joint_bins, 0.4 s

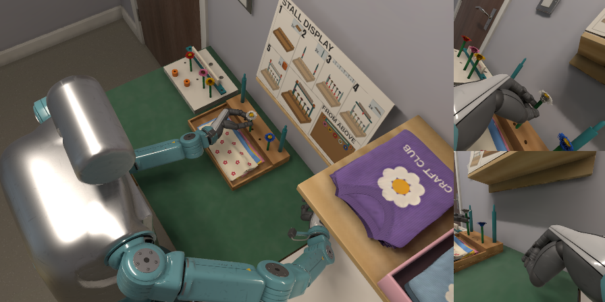R joints 76 35 -121 51 44 39 85, 610 -190 77, 8 74 -67, 90 24 37, 0, tips 21 44 80, 18 47 124, 6 44 75. L joints 12 -2 -17 90 -62 -28 145, 605 136 130, 85 -48 -19, -50 -87 -2, 4, tips 16 -37 125, 22 -55 126, 4 -56 125. Torso joints 313. Base. Camera 64 -550 1399, 28 42 -86, 85 -53 2

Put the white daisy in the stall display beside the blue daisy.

128 128 128 128 128 128 128 0 128 128 128 128 128 128 128 128 128 144 132 110 104 113 121 157 0 129 128 128 128 128 128 128 128 128 128 128 128 128
